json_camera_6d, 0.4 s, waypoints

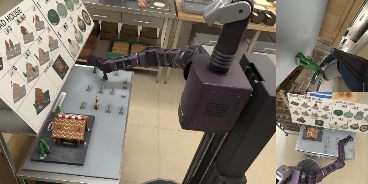R -261 -190 1393, 1 -29 96, -99 -12 -3, 0, tips 13 31 104, 15 47 105, 5 37 59, -8 34 52, -17 33 47. Base. Camera 855, 11 -77 -63
{"arm": {"position": [-0.261, -0.190, 1.393], "rotation": [-0.125, 0.948, 0.293, -0.992, -0.122, -0.028], "gripper": 0.000, "thumb": [0.013, 0.031, 0.104], "index": [0.015, 0.047, 0.105], "middle": [0.005, 0.037, 0.059], "ring": [-0.008, 0.034, 0.052], "little": [-0.017, 0.033, 0.047]}, "base": [0.000, 0.000, 0.000]}

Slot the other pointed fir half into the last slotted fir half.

{"arm": {"position": [-0.259, -0.202, 1.383], "rotation": [-0.125, 0.948, 0.294, -0.992, -0.122, -0.027], "gripper": 0.000, "thumb": [0.014, 0.041, 0.101], "index": [0.016, 0.036, 0.101], "middle": [0.005, 0.037, 0.054], "ring": [-0.008, 0.034, 0.050], "little": [-0.017, 0.033, 0.045]}, "base": [0.000, 0.000, 0.000]}
